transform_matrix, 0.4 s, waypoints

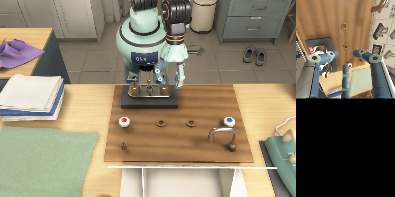R 501 124 1062, 25 -1 -97, 80 -56 21, 44, tips 0 -30 147, 26 15 147, -26 15 146. Base. Camera 1221 68 1738, -68 -3 -73, -2 100 -3
matrix: 0.545 0.802 0.246 0.501 0.829 -0.559 -0.012 0.124 0.128 0.211 -0.969 1.062; gripper: 0.044; thumb: 0.000 -0.030 0.147; index: 0.026 0.015 0.147; middle: -0.026 0.015 0.146
base: 0.000 0.000 0.000

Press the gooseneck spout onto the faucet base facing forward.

matrix: 0.206 0.839 0.503 0.577 0.970 -0.242 0.006 0.221 0.127 0.487 -0.864 1.061; index: 0.025 0.015 0.147
